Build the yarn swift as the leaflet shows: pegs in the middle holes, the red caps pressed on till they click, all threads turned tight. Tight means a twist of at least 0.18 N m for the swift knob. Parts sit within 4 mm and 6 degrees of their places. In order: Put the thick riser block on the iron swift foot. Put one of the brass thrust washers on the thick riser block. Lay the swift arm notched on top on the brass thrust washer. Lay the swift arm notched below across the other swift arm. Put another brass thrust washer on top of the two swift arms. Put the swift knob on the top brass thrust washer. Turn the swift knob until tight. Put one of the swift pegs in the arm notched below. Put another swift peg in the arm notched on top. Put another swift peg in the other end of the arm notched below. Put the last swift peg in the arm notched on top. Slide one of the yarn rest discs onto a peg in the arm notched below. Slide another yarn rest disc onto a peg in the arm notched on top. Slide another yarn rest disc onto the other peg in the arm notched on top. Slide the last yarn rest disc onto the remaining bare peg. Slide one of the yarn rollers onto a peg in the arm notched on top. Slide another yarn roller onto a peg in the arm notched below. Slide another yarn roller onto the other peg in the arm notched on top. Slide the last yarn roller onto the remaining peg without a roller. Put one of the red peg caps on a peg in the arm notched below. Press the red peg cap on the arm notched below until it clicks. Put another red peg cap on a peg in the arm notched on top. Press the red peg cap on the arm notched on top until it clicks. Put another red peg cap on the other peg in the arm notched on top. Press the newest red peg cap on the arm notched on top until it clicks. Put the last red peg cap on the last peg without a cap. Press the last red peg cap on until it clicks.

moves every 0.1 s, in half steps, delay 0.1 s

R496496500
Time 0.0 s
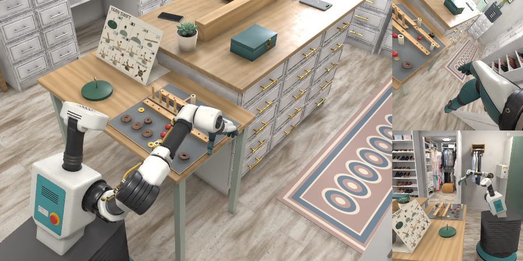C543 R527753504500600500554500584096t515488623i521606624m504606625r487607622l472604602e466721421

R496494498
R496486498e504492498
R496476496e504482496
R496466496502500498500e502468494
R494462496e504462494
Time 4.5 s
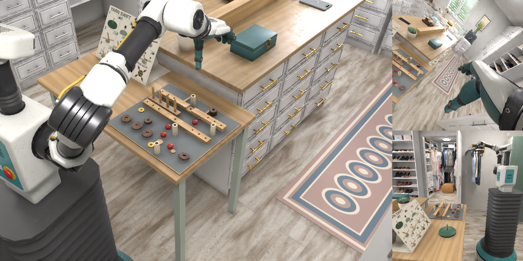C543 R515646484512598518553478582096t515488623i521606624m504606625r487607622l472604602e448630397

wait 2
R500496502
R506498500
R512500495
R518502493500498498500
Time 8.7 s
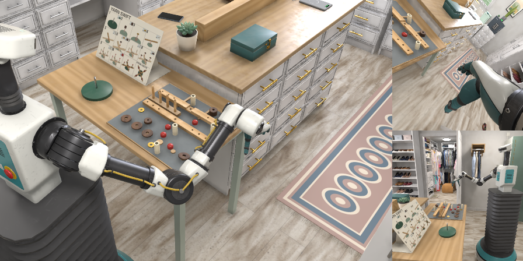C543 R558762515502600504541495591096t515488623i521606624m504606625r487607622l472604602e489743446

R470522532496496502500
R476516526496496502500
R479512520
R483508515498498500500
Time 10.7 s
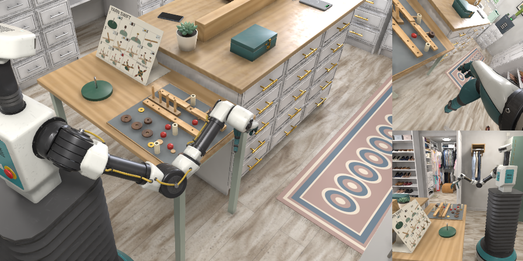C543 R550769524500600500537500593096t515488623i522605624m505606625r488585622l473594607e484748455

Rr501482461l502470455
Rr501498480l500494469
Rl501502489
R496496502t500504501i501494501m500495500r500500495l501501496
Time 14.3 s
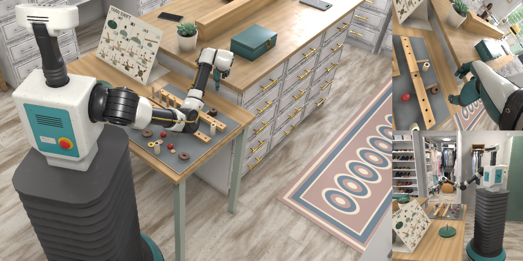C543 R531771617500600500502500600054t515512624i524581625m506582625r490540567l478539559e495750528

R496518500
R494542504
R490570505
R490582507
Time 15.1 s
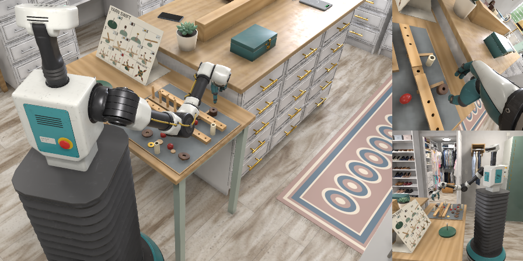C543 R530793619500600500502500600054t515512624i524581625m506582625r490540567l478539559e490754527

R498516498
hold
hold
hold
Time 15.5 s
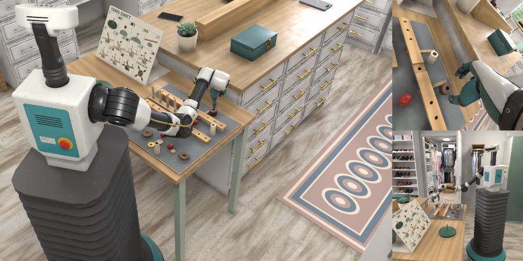C543 R529799619500600500502500600054t515512624i524581625m506582625r490540567l478539559e489755527

hold
R496518496
R496540496
R496556496
R498552500
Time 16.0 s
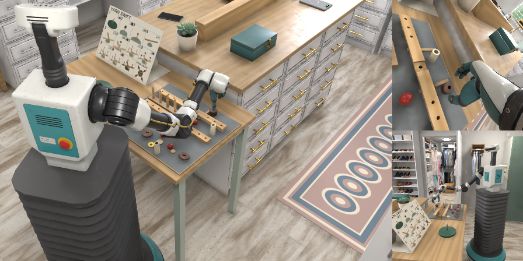C543 R529803618500600500502500600054t515512624i524581625m506582625r490540567l478539559e488756527

R498542498
R498528498
hold
R498500498
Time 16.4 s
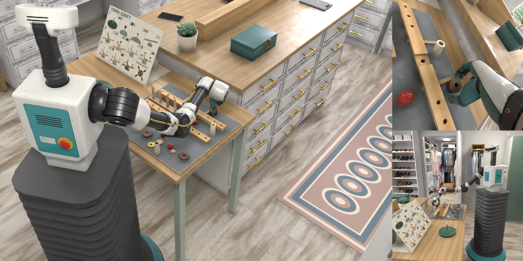C543 R529813618500600500502500600054t515512624i524581625m506582625r490540567l478539559e486756529

R498496498
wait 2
Rt500506500i500495500m500496500
hold
Ri500495500m500496500
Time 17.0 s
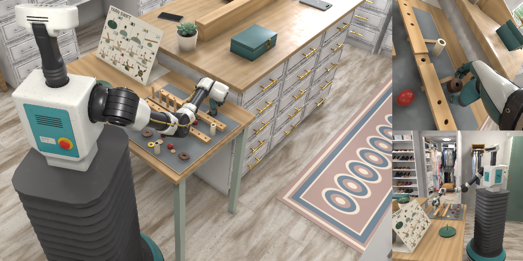C543 R529813618500600500502500600052t515513624i524580625m506581625r490540567l478539559e486756529

Rt500504500i500495500m500496500
Rt500504500i500495500m500496500
Ri500495500m500496500
Rt500504500i500495500m500496500
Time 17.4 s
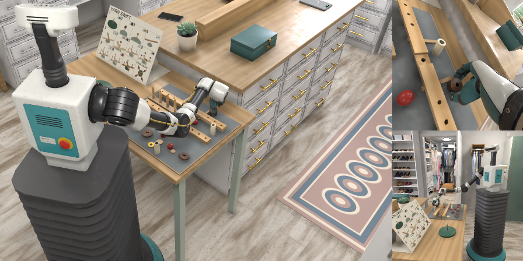C543 R529813618500600500502500600040t515520624i524573625m506575625r490540567l478539559e486756529

Rt500504500i500495500m500496500
Rt500499500i500500499m500496501
Rm500496501
Rt500507498i499496499m500499499r500500499
Rt501516497i499492499m500497498r500500497l501500498
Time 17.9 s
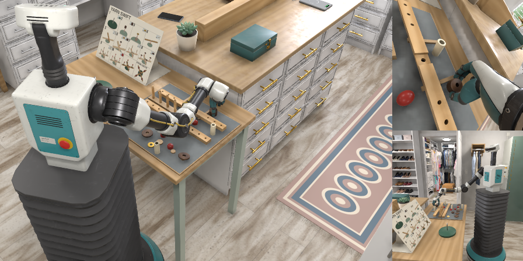C543 R529813618500600500502500600036t515519625i524571625m506570626r490540567l478539559e486756529

hold
Rt501515497i499491499m500494498r500500497l501500497
Rt501515497i499490498m500493498r500500497
Rt501516497r500500497l500500498
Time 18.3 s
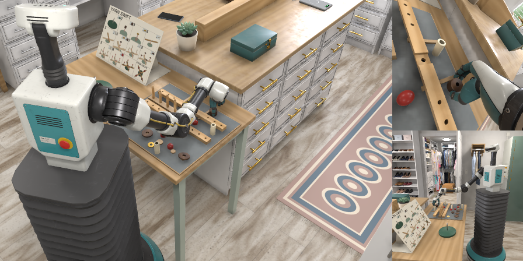C543 R529813618500600500502500600033t515523624i524570625m506571625r490540564l479539557e486756529

Rr500500497l500500498
Rt502517496r500500497l500500498
Rl500501498
R498494498t502518496i498490498m500493498r500501497l500501498
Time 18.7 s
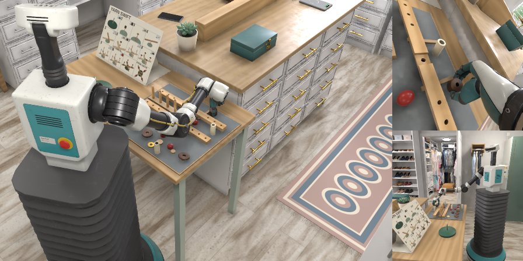C543 R529813618500600500502500600033t515522624i524570625m506571625r490540560l479540554e486756529

R498484498l500501498
R496470498t502519495i498489497
R494454498m500492497r499501499l500501499
R488442501500502500500l500501499
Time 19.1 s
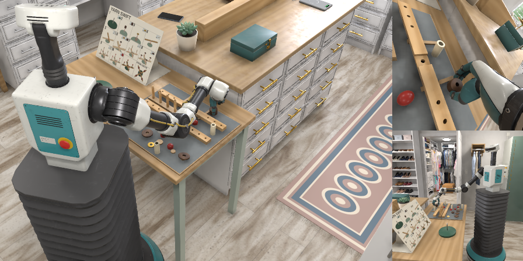C543 R529811618500600500502500600033t515523624i524570626m506571625r490541557l478541552e487756528

R476428504500508500500t502520495i499488497r500501499
R460418507500512500500r500501499
R452420508500512500500t503522494m500491497r500502499
R452426508500512500500i498488497
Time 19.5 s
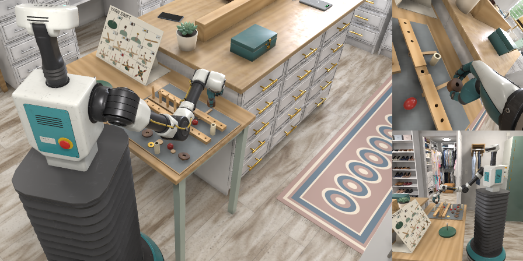C543 R525798619500600500506500600032t515523624i524570625m506570625r490542556l478542551e485758526

R462442505500510500500
R474458504500508500500
R486478501
hold
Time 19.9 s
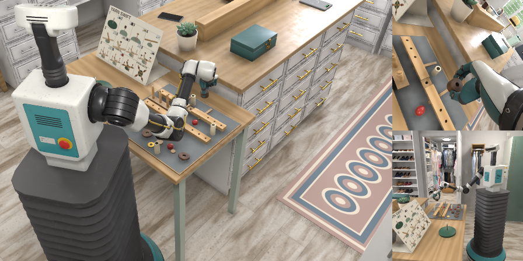C543 R517786621500600500514500599032t515523624i524570625m506570625r490543556l478542551e481759528

hold
hold
hold
B500501501
B501505508
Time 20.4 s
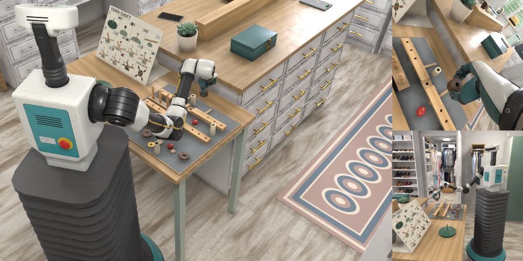C543 R517785621500600500514500599032t515523624i524570625m506570625r490543556l478542551e481759528

B502512520
B504521535
B505529548
B505536560
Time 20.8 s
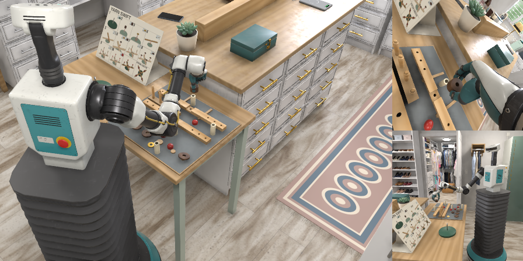C543 R501785631500600500507500600032t515523624i524570625m506570625r490543556l478542551e474759534

B505540567
B506543572
B506544574
B506544573
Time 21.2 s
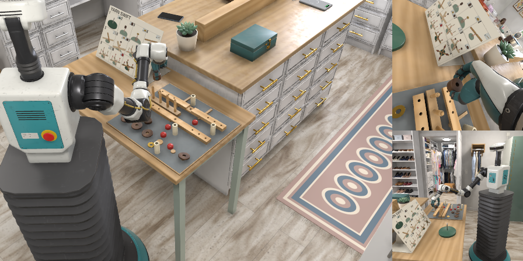C543 R453785653500600500486500599032t515523624i524570625m506570625r490543556l478542551e448759552

B505541568
B505535559
B504528548
R506496498 B503521535
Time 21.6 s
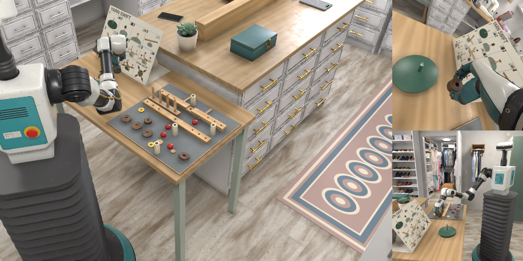C543 R404785665500600500468500595032t515523624i524570625m506570625r490543556l478542551e418759565

B502512520
hold
hold
hold
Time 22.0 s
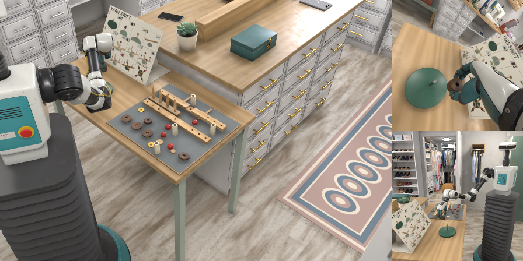C543 R392785666500600500463500593032t515523624i524570625m506570625r490543556l478542551e407759568

hold
hold
R479494492500502500500
R465494487500504500500
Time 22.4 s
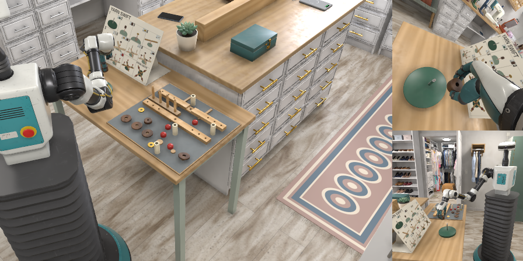C543 R392785666500600500463500593032t515523624i524570625m506570625r490543556l478542551e407759568

R452496481500504500500
R448496482500504500500
R457502483500504500500
R467508486500504498500
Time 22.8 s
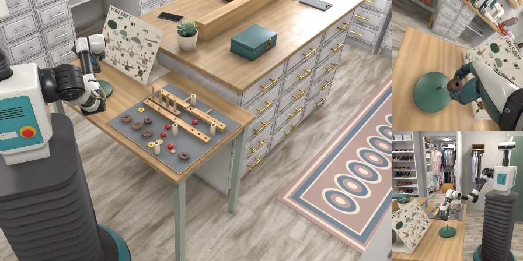C543 R383785663500600500466500594032t515523624i524570625m506570625r490543556l478542551e400761566

R483512491
R494514496
R500508498
hold
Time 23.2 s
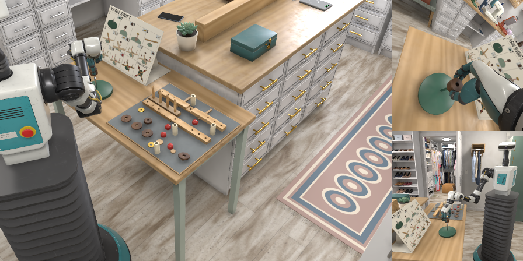C543 R380788662501600500467500594032t515523624i524570625m506570625r490543556l478542551e397763564

hold
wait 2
R500506496500500506500
R502514496503500512500
R504518496
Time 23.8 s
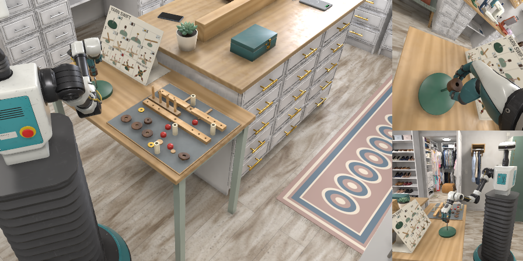C543 R380789662499600500467500594032t515523624i524570625m506570625r490543556l478542551e397763564

R500518496
R498520496t502521495i498487497m499492498
R498522496
R498526498
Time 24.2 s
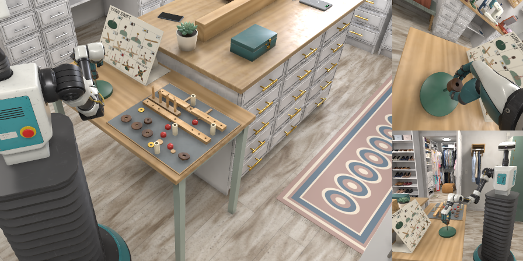C543 R380794662495600501467498594032t515523624i524570625m506570625r490543556l478542551e399764562

R498534498
R500548498
R500556498
R498548498
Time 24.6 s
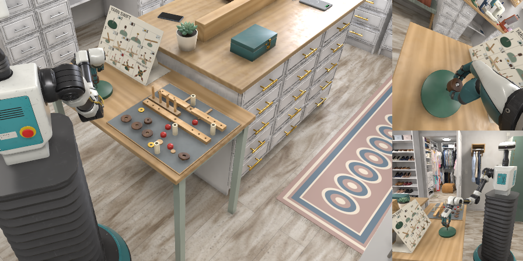C543 R380802662495600501467498594032t515523624i524570625m506570625r490543556l478542551e399765561

R498530498
R498512498
R500502496
hold
